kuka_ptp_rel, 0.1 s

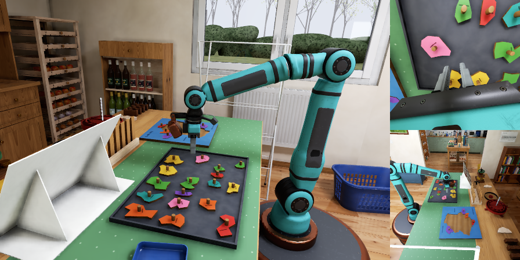R joints -12 -10 120 -1 70 -1, 524 99 83, 0 -1 -100, -23 97 -1, 24. Camera 349 1089 527, 16 -93 -33, -98 -18 4

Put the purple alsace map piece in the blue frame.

PTP_REL {A1 -2.63, A2 0.57, A3 -0.52, A4 0.00, A5 -0.11, A6 1.84}
